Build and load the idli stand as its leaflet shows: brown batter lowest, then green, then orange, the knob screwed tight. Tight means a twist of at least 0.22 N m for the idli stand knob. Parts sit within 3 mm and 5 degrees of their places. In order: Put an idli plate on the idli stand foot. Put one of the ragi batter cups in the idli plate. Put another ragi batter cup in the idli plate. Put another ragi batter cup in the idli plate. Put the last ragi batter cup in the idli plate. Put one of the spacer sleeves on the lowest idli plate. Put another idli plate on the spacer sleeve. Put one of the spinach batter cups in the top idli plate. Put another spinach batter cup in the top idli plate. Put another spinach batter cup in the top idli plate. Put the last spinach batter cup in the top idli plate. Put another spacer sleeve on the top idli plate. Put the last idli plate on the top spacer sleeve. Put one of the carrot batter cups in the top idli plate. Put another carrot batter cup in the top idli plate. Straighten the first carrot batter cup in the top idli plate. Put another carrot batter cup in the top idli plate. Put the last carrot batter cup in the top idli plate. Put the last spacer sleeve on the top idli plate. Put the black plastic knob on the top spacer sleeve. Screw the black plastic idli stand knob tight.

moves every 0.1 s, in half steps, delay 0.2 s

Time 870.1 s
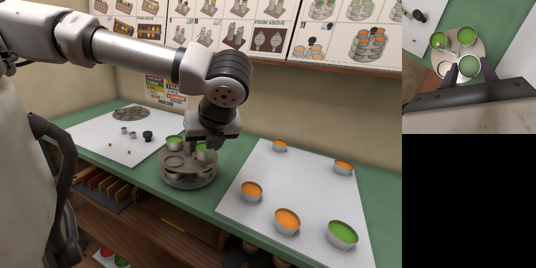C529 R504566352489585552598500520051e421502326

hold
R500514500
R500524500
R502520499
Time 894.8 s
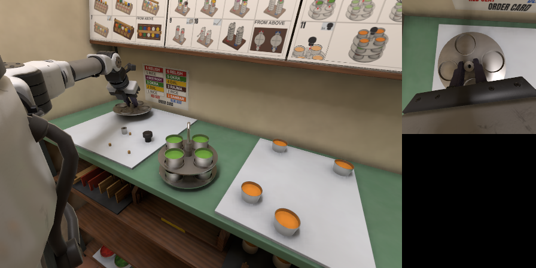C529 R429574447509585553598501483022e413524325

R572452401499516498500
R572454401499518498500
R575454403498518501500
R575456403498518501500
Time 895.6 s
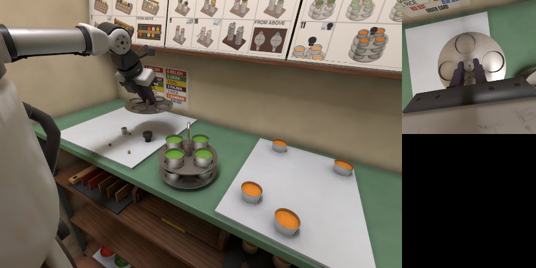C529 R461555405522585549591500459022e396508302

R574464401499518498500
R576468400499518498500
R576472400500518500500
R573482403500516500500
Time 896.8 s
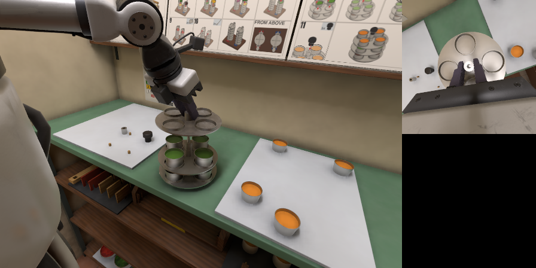C529 R495547360533585542578500437022e395499295

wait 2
R500500500
R498506501
R498508501
R498508501
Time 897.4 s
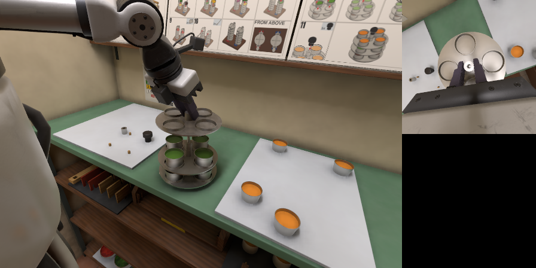C529 R495548360533585542578500437022e395499295

R500508500
R500508500
R500508500
hold
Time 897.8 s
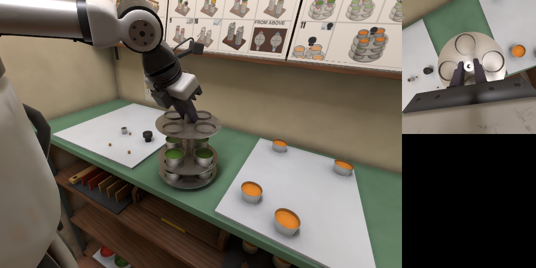C529 R495550360533585541578500437022e395500295

hold
R500502500
R500514500
R500528500
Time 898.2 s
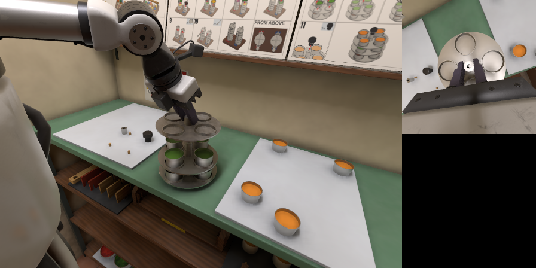C529 R495551361533585542578500437022e395500295

R500538500
R499550498
R499562498
R499570498
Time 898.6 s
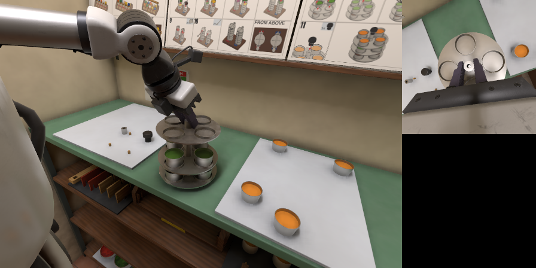C529 R495553361535582544578501437022e394502295

R502506506498500501500
R505498511500500500500
hold
hold
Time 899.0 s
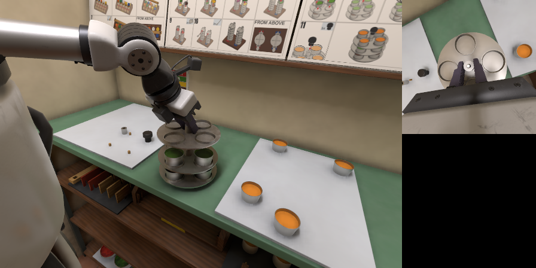C529 R495555361535583544578500437022e394504294

hold
hold
hold
hold
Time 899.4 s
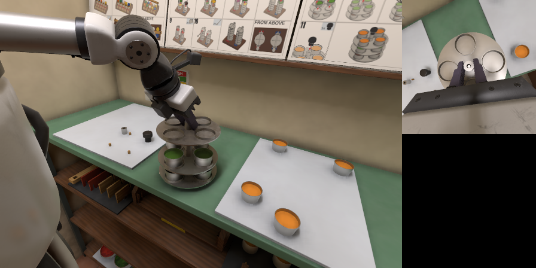C529 R495554361536582544578500437022e394503294

hold
hold
R500498504
R499496503
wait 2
R502496504
hold
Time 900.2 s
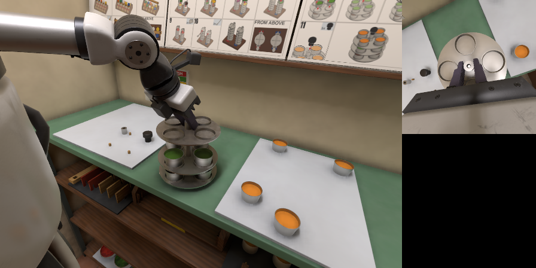C529 R495554361536582544578500437022e393503294

hold
hold
R498496501
R497494499
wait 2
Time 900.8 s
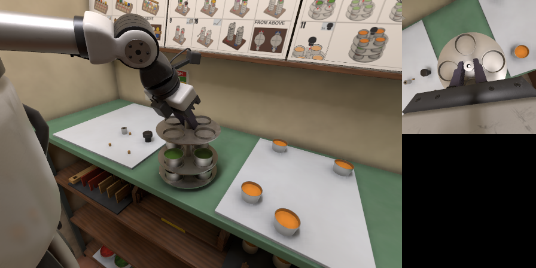C529 R495553361536582545578500437022e393503294

hold
R499500498
R499502498
R500504500
R500506500
R500510500
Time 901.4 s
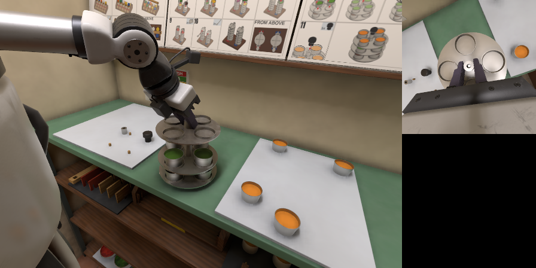C529 R495553360536581545578500437022e393503293

R500500500500500500500
hold
hold
hold
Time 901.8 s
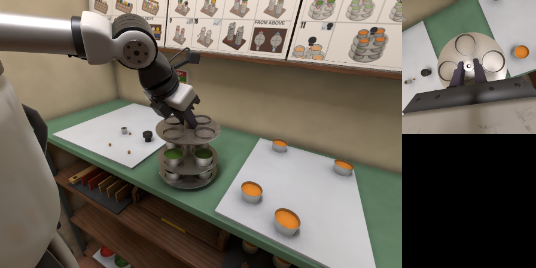C529 R495553360536581545578500437022e393504293

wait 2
R500498500498500501500
R502496499497500503500
hold
R500498500500500500500
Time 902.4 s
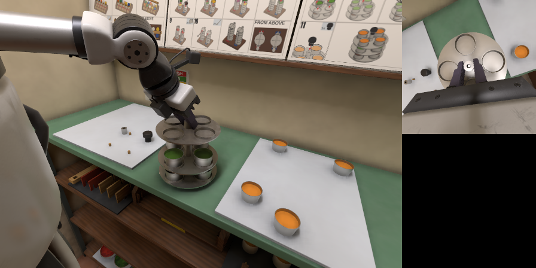C529 R495553360536582544578500437022e394503294

hold
hold
hold
R499500498
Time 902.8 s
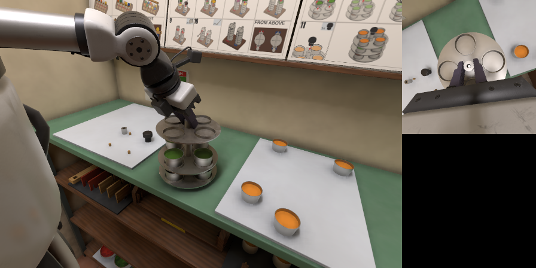C529 R495553360535582544578500437022e394503294

R499502498
hold
R500502500
R500504500
R500508500
R500510500
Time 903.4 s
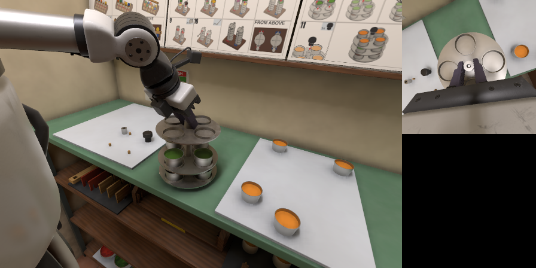C529 R495553360535582544578500437022e394503294

R500500500
hold
hold
hold
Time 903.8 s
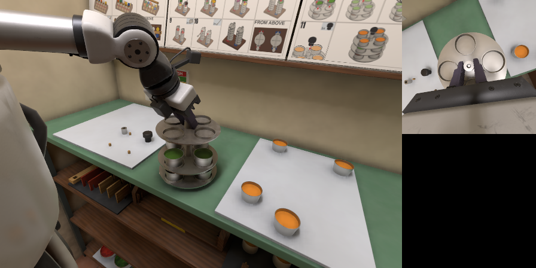C529 R495553360536582544578500437022e394503294

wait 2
R500500500
R500502500
R500504500
R500506500
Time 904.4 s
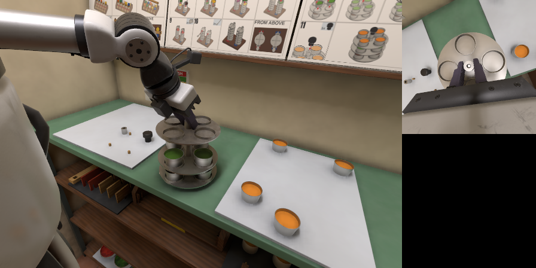C529 R495554360535582544578500437022e394503294

R499506498
R499504498
R500504500
R500504500
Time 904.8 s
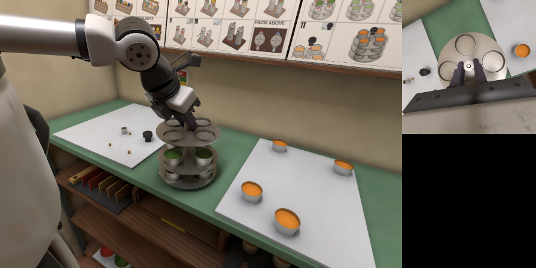C529 R495555360535582544578500437022e393504294

R500504500
R500504500
R500506500
R500506500
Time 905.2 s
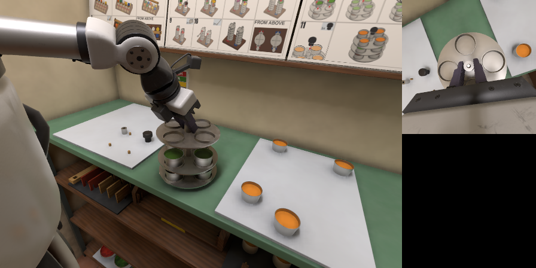C529 R495556360535582544578500437022e393504294

R500504500
R499504498
R499506498
R500506500
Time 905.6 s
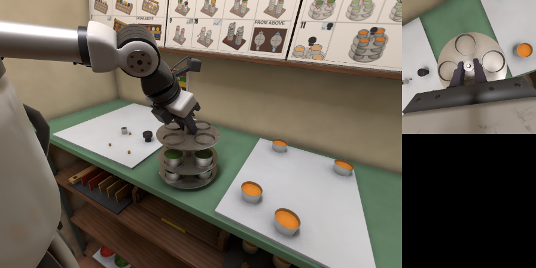C529 R495558360535582544578500437022e393505294

R500504500
R500504500
R500504500
R500504500
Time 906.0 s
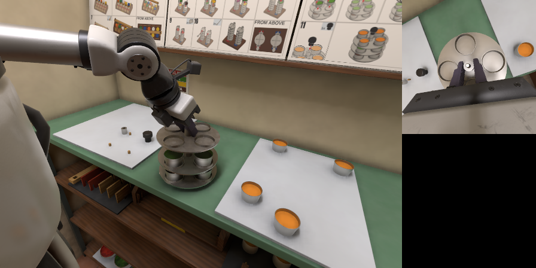C529 R495559360535582544578500437022e393505295

R499506498
R499506498
R500504500
R500504500
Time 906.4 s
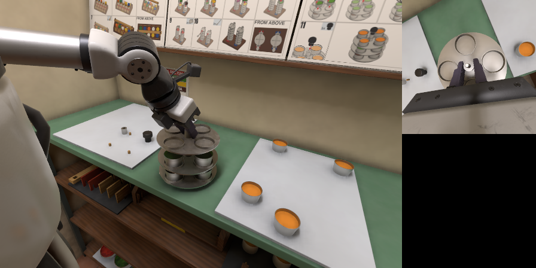C529 R495560360535582544578500437022e393506295

R500504500
R500504500
R500504500
R499506498
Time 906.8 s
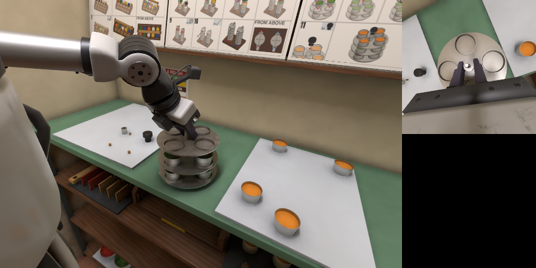C529 R495562360535582544578500437022e393506295

R499506498
R498504501
R500504500
R500504500
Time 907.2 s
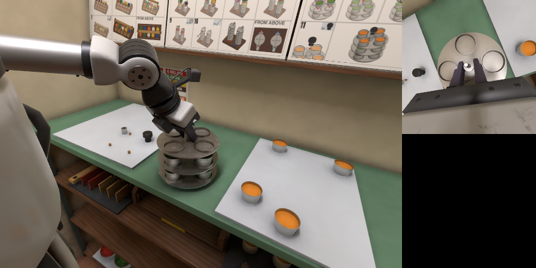C529 R495563360535582544578500437022e393507295

R500506500
R500506500
hold
hold
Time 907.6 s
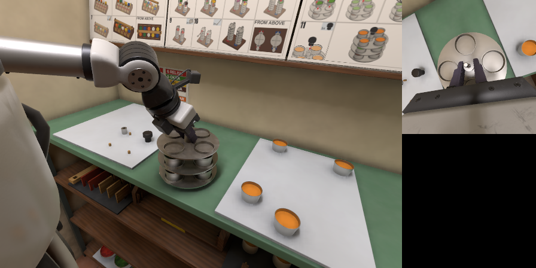C529 R495563360536582545578500437022e393507296

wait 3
R502506499
R501504497
R499504498
R497506499
R498506501
hold
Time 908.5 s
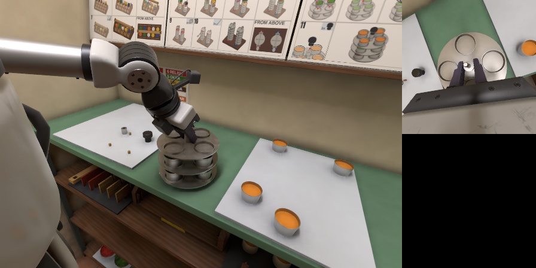C529 R495563360536582545578500437022e393508295

R498504501
R499504503
R500506504
R502506504
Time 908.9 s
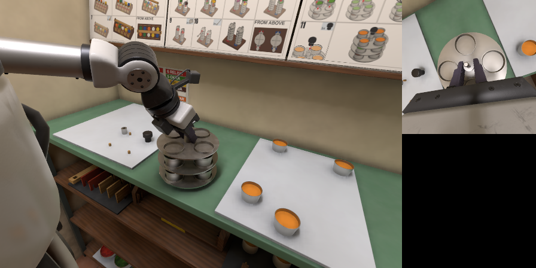C529 R495563360536582545578500437022e393508295

R503506501
hold
R504504500
R504504498
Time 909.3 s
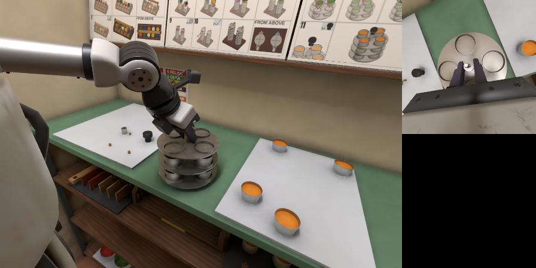C529 R495563360535582544578500437022e393507296

R501506497
R502506495
R500504496
hold
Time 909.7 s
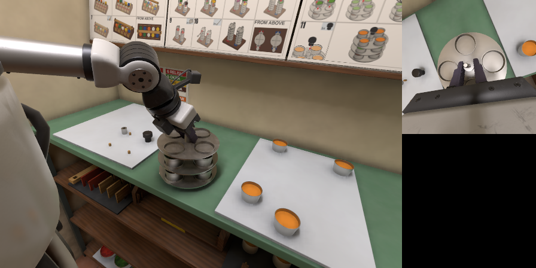C529 R495563360535582545578501437022e393507296

R498506494
R497506497
hold
R497506497
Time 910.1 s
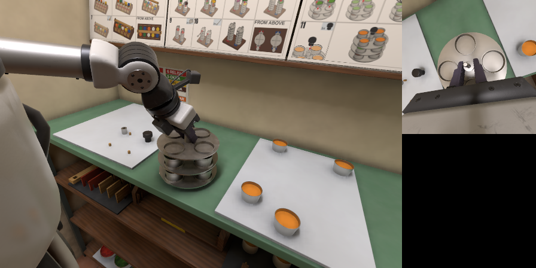C529 R495563360536582545578501437022e393508295

R496504500
hold
R498506501
R499506503
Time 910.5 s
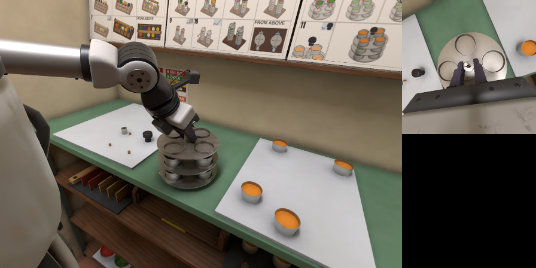C529 R495563360536582545578500437022e393508295

hold
R500504500
R500506500
hold
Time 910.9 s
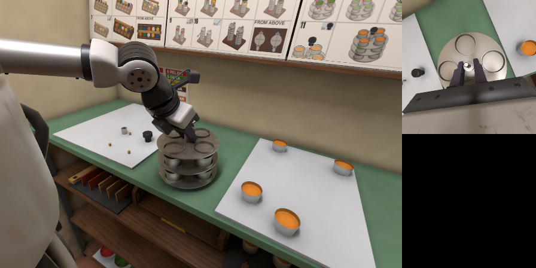C529 R495563360536582544578500437022e393508295

R500504500
hold
R499506498
hold
R500506500498502501500
R500504500498504501500
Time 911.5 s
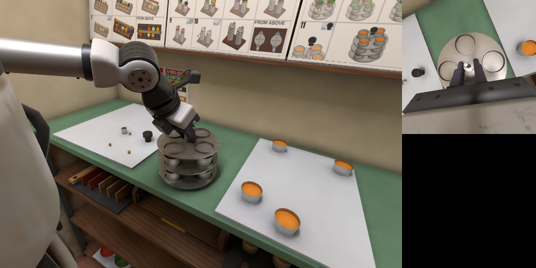C529 R495563360536582545578500437022e393508295

R499506498
R499506498498496501500
R498506501498492501500
hold
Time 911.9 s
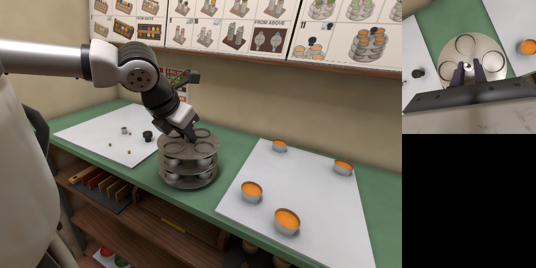C529 R495563360536582544577500436022e393508295

R500504500498502501500
R502506499500506500500
R500506500500506500500
R500504500498500501500
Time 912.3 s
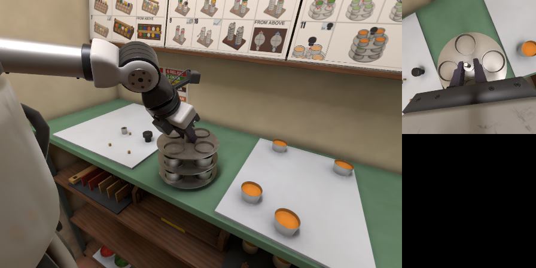C529 R495563360535582545578500438022e393507296

R501506502498494501500
R503506501500494500500
R502504499500500500500
R502504499498506501500
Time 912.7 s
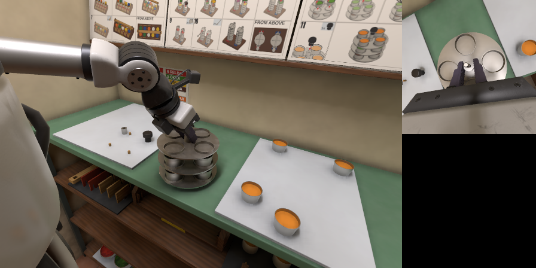C529 R495563360535582545578500438022e393507296

R502506499498506501500
R499506498500500500500
R499504498500494500500
R499506498498494501500
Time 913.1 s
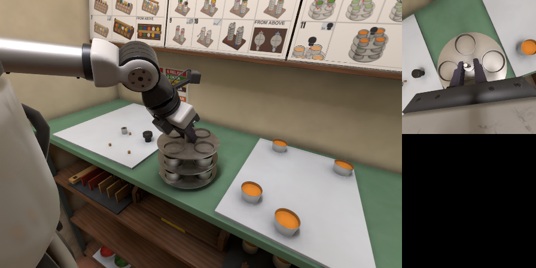C529 R495563360536582544577501436022e393508295

R499506498498498501500
R497504499498504501500
R497506499498508501500
R498506501498504501500
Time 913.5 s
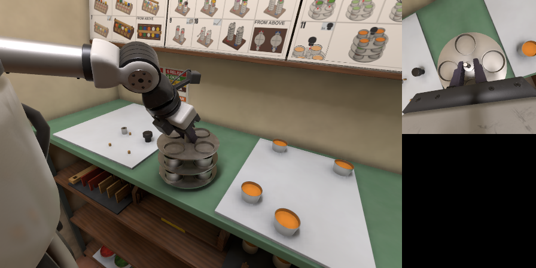C529 R495563360535582545578501438022e393508295

R498504501498496501500
R498504501498492501500
R498506501
R499506503500502500500
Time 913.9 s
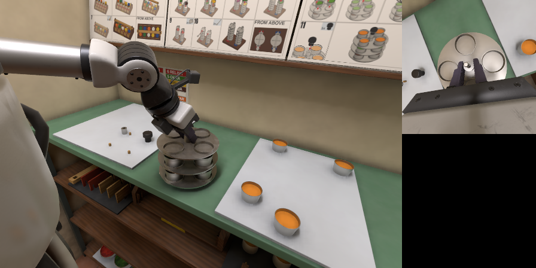C529 R495563360536582544577500437022e393508295

R501504502500506500500
R503506501
R503506501500498500500
R501504502500494500500
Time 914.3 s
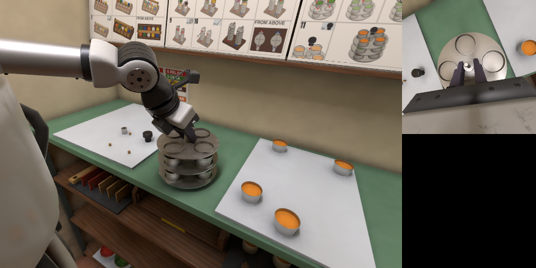C529 R495563360536582544577500436022e393508295

R503504501
R504506498498500501500
R503506497498506501500
R502504495500506500500
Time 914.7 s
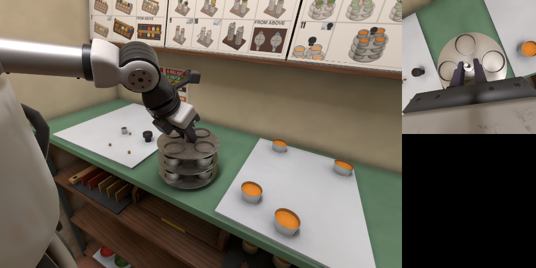C529 R495563360535582545579500438022e393507296

R500504496500500500500
R498506496498494501500
hold
R497506497498500501500
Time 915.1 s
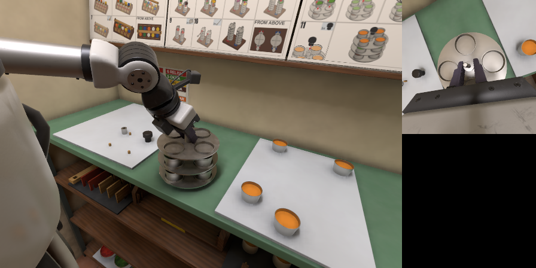C529 R495563360536582545577501437022e393508295

R496506495498506501500
R497504497498506501500
hold
R496506500498496501500
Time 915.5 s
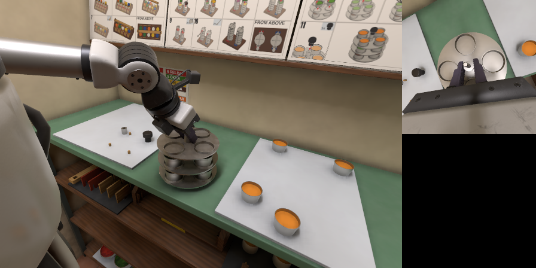C529 R495563360536582545578501437022e393508295

R496506500498492501500
R497504499
R497504499499502503500
R498506501498508501500
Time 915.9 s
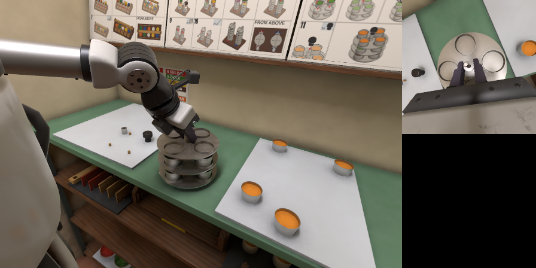C529 R495563360536582545578500438022e393508295

R497506499498504501500
R497504499498496501500
R498506501498492501500
hold
